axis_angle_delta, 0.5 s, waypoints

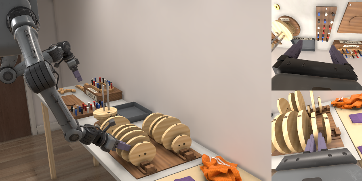R 409 -418 101, 84 15 -52, 17 -98 0, 13. L 336 300 260, 34 0 -94, 0 100 0, 94. Base. Camera 7 -1783 818, 30 90 -30, 94 -33 -4

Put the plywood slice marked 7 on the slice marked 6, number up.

right position: -0.1 1.1 18.5; rotation: 0.98 0.19 0.04 8.1; gripper: 0.0
left position: 0.0 0.0 0.0
base: 0.0 0.0 0.0
